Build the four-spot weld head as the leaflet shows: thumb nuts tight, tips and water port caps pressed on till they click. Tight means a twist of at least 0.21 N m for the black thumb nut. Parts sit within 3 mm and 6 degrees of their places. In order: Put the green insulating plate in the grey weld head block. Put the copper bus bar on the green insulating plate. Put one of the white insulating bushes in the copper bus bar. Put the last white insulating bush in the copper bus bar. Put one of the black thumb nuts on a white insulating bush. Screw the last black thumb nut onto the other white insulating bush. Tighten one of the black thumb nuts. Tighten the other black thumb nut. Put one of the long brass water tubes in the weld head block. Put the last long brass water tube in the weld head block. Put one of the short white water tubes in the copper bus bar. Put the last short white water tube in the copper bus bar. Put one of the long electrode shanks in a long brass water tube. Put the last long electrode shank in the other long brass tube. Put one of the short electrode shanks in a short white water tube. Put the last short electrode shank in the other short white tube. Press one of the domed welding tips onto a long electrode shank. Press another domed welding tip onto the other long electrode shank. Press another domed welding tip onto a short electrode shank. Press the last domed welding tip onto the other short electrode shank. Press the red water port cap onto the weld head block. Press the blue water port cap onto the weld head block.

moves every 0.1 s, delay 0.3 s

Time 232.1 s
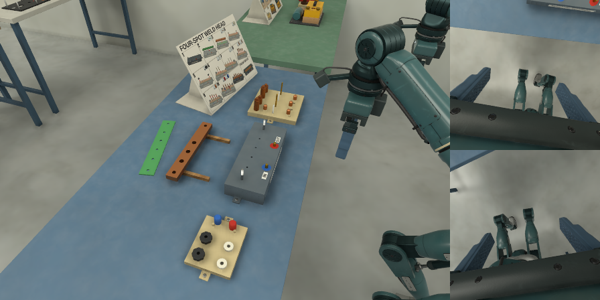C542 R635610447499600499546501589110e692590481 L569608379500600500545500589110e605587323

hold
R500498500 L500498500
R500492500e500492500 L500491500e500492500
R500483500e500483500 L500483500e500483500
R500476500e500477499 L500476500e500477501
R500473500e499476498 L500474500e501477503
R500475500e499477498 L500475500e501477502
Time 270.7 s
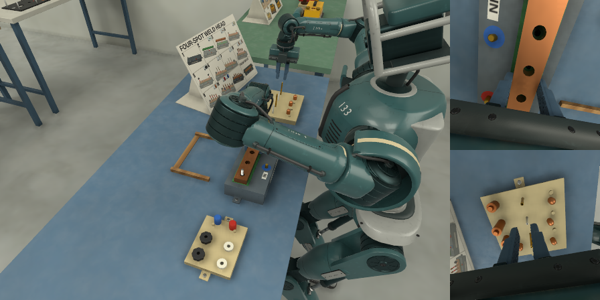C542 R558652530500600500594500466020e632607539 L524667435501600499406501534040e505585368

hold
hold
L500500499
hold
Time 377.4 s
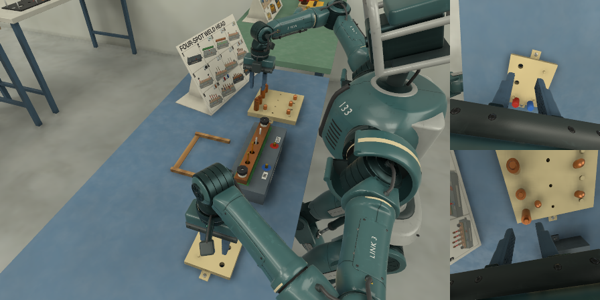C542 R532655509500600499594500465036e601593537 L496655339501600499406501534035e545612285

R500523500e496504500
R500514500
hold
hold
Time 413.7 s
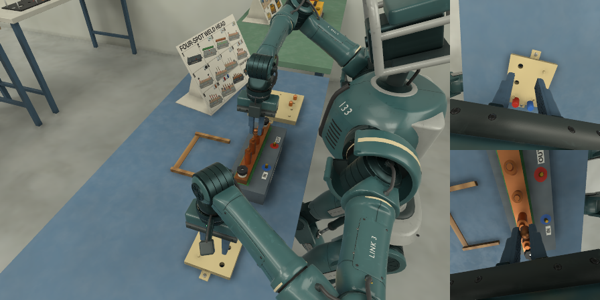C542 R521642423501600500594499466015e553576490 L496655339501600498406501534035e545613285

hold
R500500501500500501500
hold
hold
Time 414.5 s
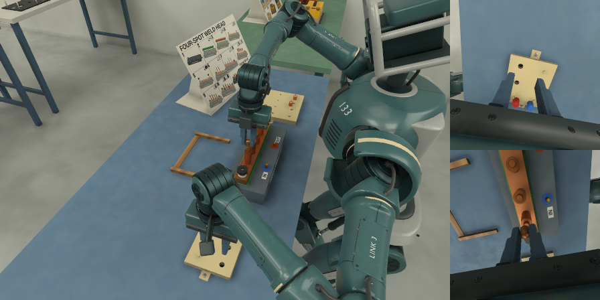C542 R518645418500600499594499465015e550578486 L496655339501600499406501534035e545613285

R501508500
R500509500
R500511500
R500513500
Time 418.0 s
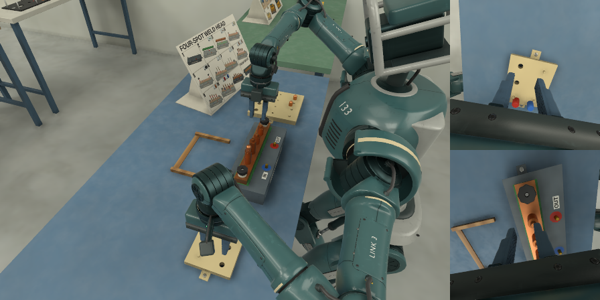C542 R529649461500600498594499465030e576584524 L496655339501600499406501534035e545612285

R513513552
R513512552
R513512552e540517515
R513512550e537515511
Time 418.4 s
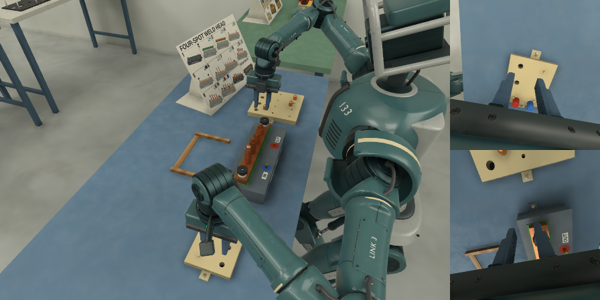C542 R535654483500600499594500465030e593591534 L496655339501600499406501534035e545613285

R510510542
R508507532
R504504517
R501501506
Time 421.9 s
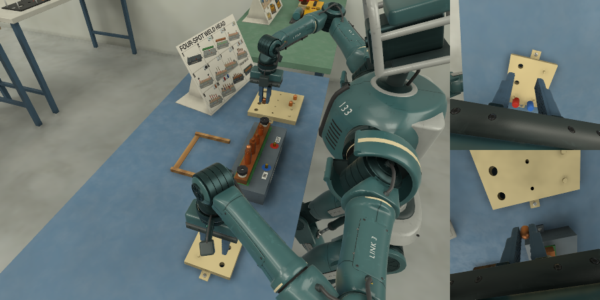C542 R536655487500600500594500465015e591590533 L496655339501600498406501534035e545612285

R487490446e461484467
R487490445e463486465
R487490446
R487490446
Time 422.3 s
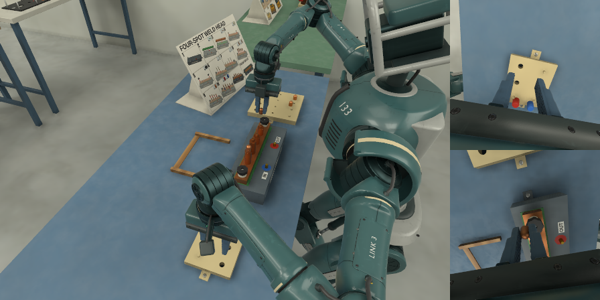C542 R530650461501600499594499465015e574583521 L496655339501600498406501534035e545613285

R488490447
R490492455
R493494467
R496496482
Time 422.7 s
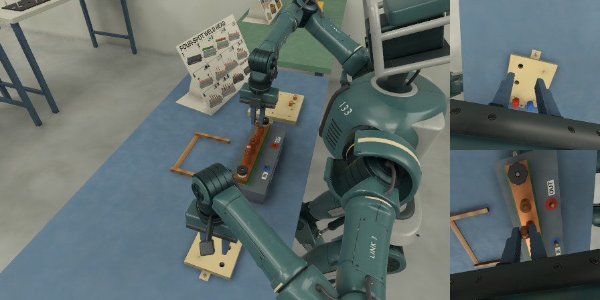C542 R526647441501600499594499465015e559579504 L496655339501600498406501534035e545612285

hold
hold
hold
hold
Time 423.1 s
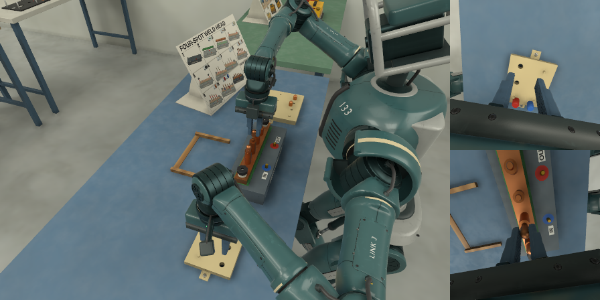C542 R523644429501600499594499465015e555578497 L496655339501600498406501534035e545612285

R499505500
R499510501
R500511501e499501499
R500509500
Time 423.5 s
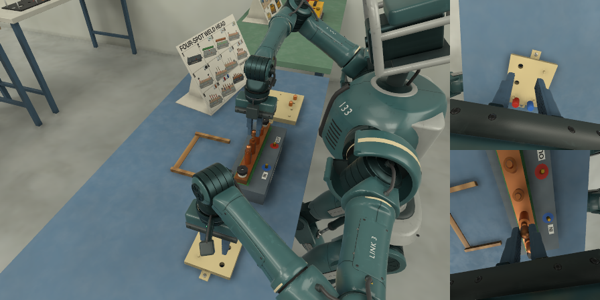C542 R523645429501600499594499465015e555578497 L496655339501600499406501534035e545612285

R500508499
R500509500
R500512500
R500513500
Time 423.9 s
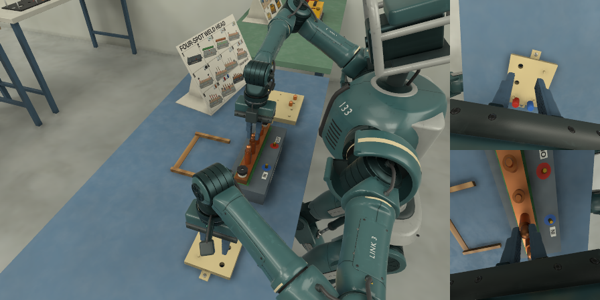C542 R523648429500600499594499465015e554579496 L496655339501600499406501534035e545612285

hold
hold
R500507500
hold
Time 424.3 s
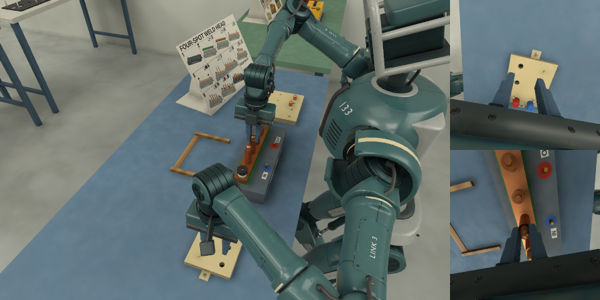C542 R523650429500600499593499465015e554580497 L496655339501600499406501534035e545612285

hold
R500503500
R500500500
R500498500
R500496500
hold
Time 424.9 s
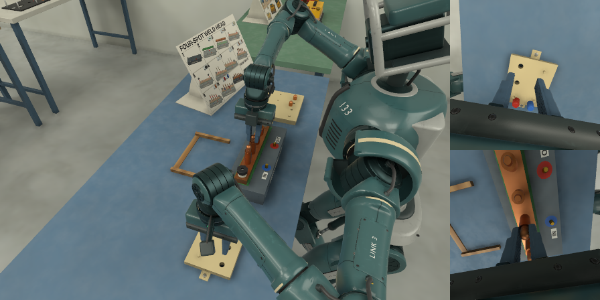C542 R523651429500600499593499465015e554580496 L496655339501600498406501534035e545613285

hold
hold
R500501500
R500503500500500500514
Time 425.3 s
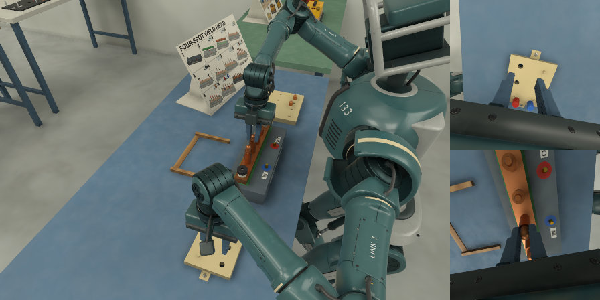C542 R523650429501600499594499465015e554579496 L496655339501600499406501534035e545613285

hold
hold
hold
R500498500
R501486502
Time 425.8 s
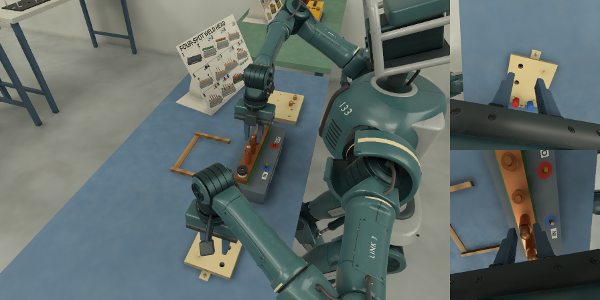C542 R523650429501600499594499465029e554580496 L496655339501600498406501534035e545613285

R503474506
R511477521500500500504
R519488536
R525500546
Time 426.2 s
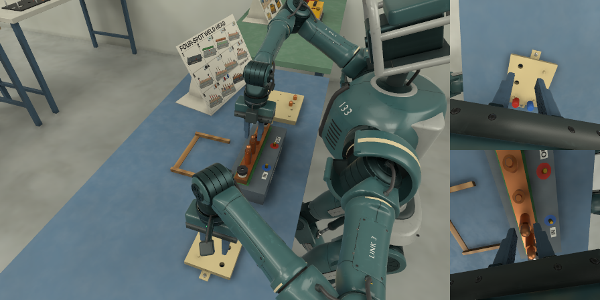C542 R524644431500600499594499465029e556578498 L496655339501600499406501534035e545613285

R526508548500500500497e535505543
R526512548e538508541
R526512548e540512539
R526512549e543516537
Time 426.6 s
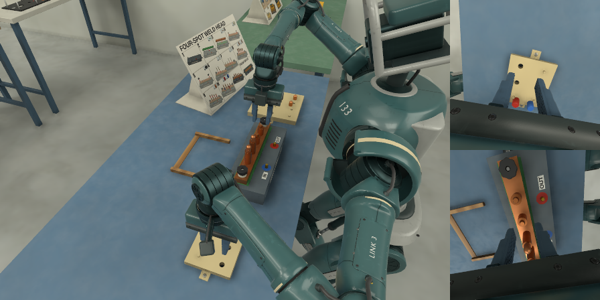C542 R532644447500600499594500465031e568578514 L496655339501600499406501534035e545613285

R526512549e547518535
R526512548e550521531
R526512548e553524527
R526513548e555527522
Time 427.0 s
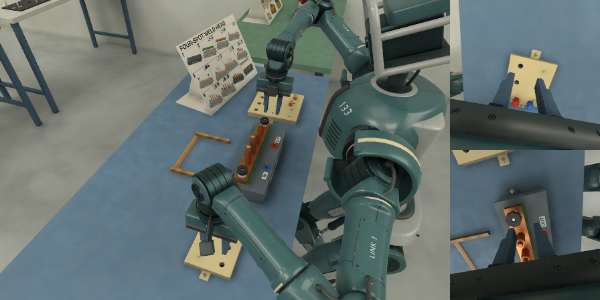C542 R543649468500600498594500465030e586584529 L496655339501600499406501534035e545613285

R526512548
R526512549
R525512549
R526513549
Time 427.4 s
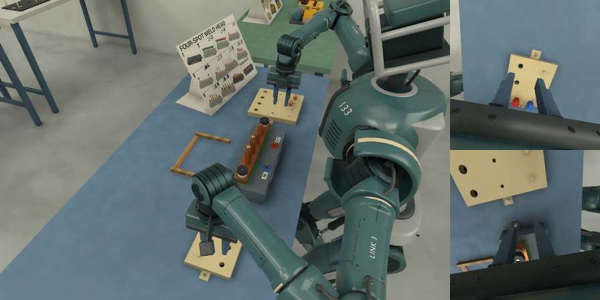C542 R554654487499600498594500465030e610596539 L496655339501600499406501534035e545613285

R525512547
R521510540
R516507531
R508504518
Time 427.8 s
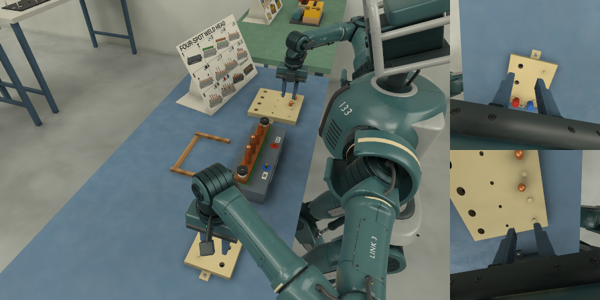C542 R565659507499600498594500465030e633610539 L496655339501600499406501534035e545613285

R503501507
hold
hold
R499510501
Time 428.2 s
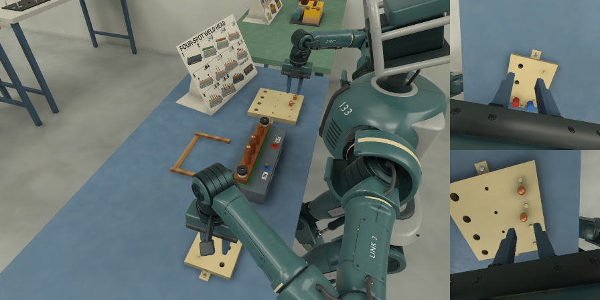C542 R569661516499600499594500465030e641615537 L496655339501600499406501534035e545613285

R500519502
R500525501
R500526501
R500524500
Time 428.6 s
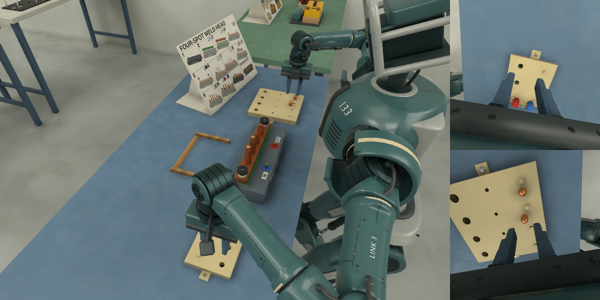C542 R569665516500600499594500465030e641615537 L496655339501600498406501534035e545613285

R500519500
R500511500
hold
hold
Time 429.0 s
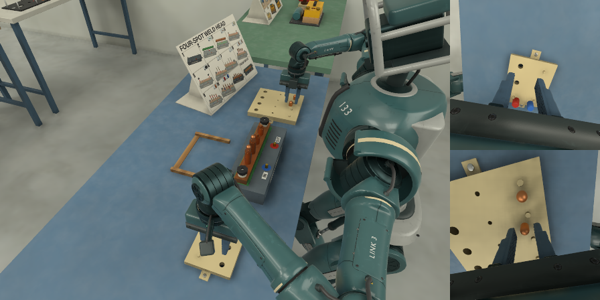C542 R569674516500600499594500465030e642616537 L496655339501600498406501534035e545612285

hold
R500500500500500500470
hold
hold
hold
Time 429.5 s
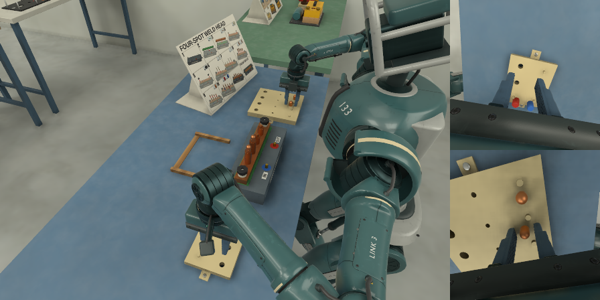C542 R569675516500600499594500465029e642616537 L496655339501600498406501534035e545612285

hold
hold
R500497500
R500492500
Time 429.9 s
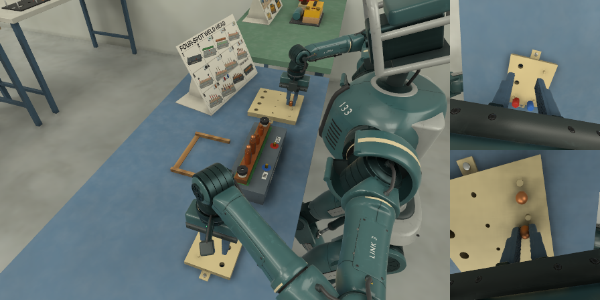C542 R569675516500600499594500465015e642616537 L496655339501600498406501534035e545612285

R499486499
R498481497
R493477488
R485475473
R477477460e456472509
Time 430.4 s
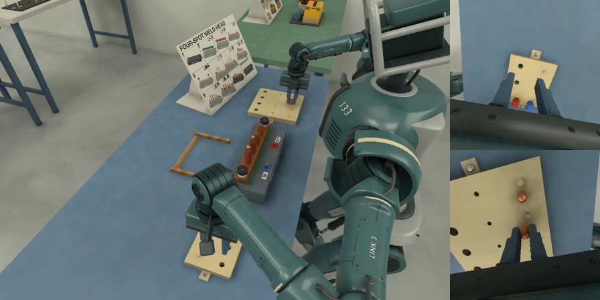C542 R569671516499600499594500465015e641615537 L496655339501600498406501534035e545613285

R474482453
R473485452
R473488450
R472488450
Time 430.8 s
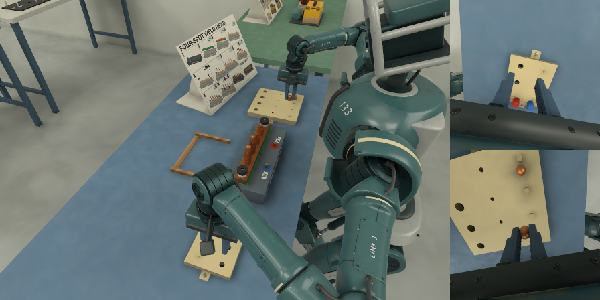C542 R562662504500600500594500465015e625605540 L496655339501600498406501534035e545613285

R472488450e439471483
R472488450e442471477
R472487450
R472487450
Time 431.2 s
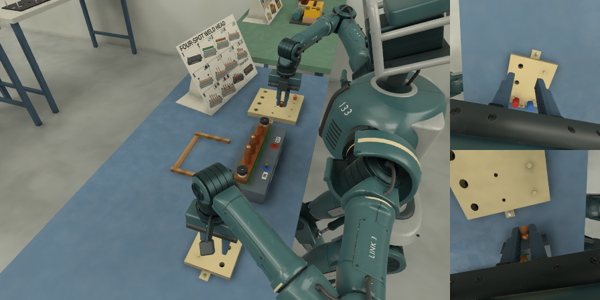C542 R551656483501600500594499465015e599592536 L496655339501600498406501534035e545613285

R472488451
R472488451e456485463
R472488451e460486460
R476493457e467491463
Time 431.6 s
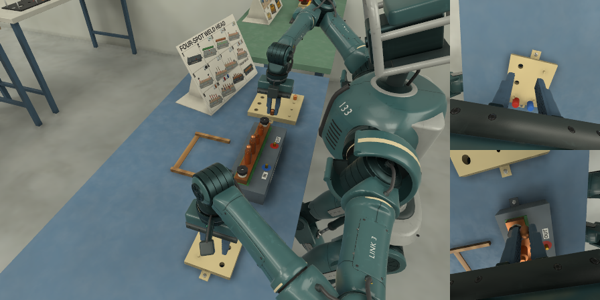C542 R539651463501600500594499465015e577583524 L496655339501600498406501534035e545613285

R483504468
R490508482
R496506493
hold
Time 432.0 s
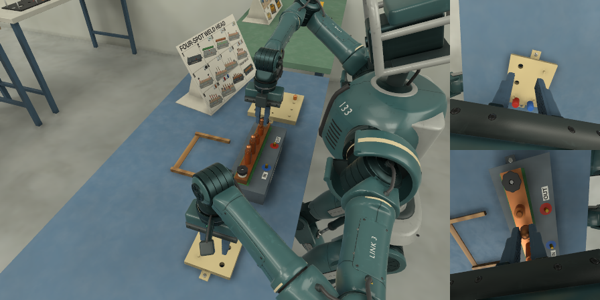C542 R529648444501600500594499465015e562579509 L496655339501600498406501534035e545613285

R500500500
hold
R500502500
R500507501
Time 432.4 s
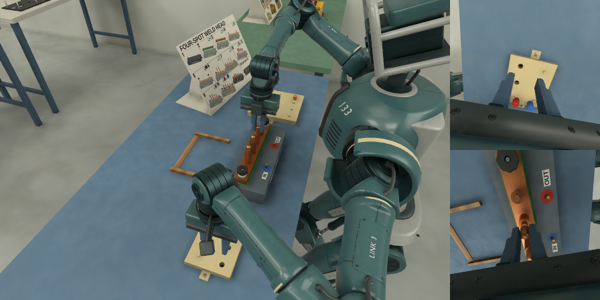C542 R527650441500600499594499465015e561580507 L496655339501600498406501534035e545613285

R500510501
R499510500
R500509500
R500508500
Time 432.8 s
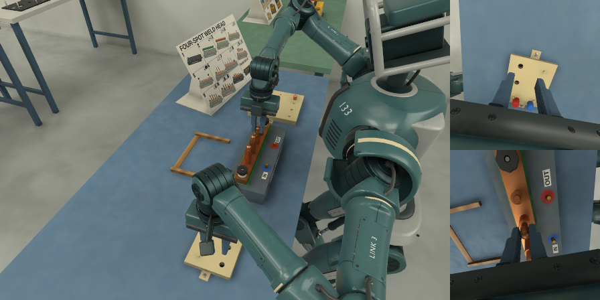C542 R527652441500600499594499465015e560581507 L496655339501600498406501534035e545613285

R500510500
R500512500
R500512500
hold
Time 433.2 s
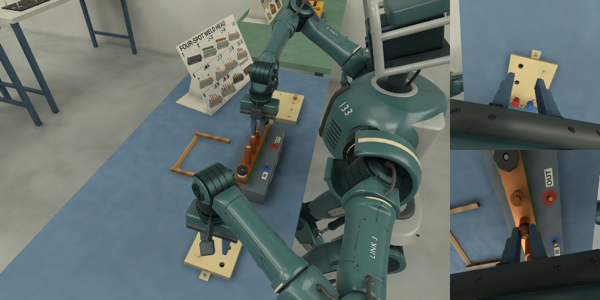C542 R527654441500600499594500465015e560582507 L496655339501600499406501534035e545612285

hold
hold
R500503500
R500500500
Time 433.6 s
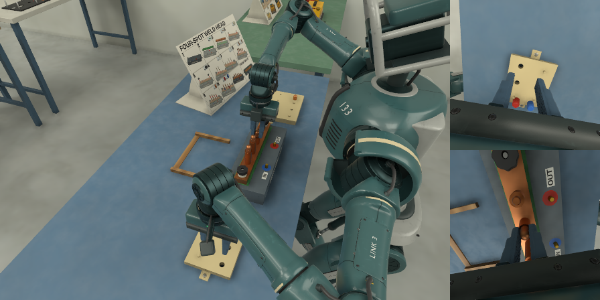C542 R527656441500600499594500465015e559583507 L496655339501600499406501534035e545613285

R500498500
R500497500
R500497500
R500498500
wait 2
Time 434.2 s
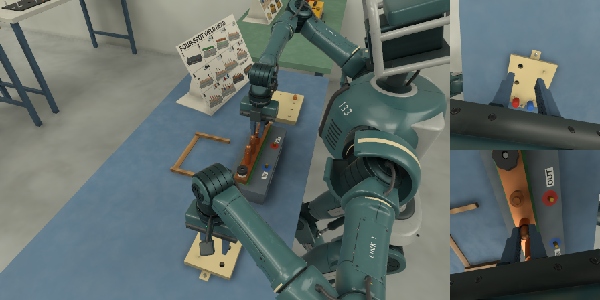C542 R527655441500600499594499465015e559583507 L496655339501600499406501534035e545613285

R500501500
R500503500500500500514
hold
hold
hold
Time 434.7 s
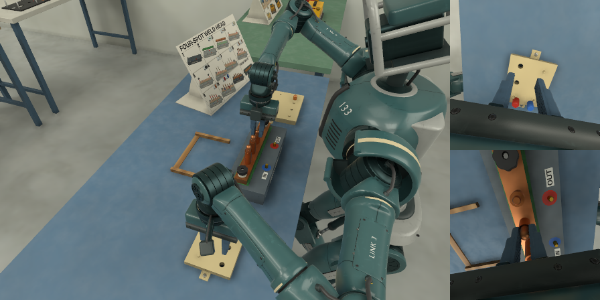C542 R527655441500600499594499465015e559583507 L496655339501600498406501534035e545613285

R500498500
R501486501
R503474506
R511475520
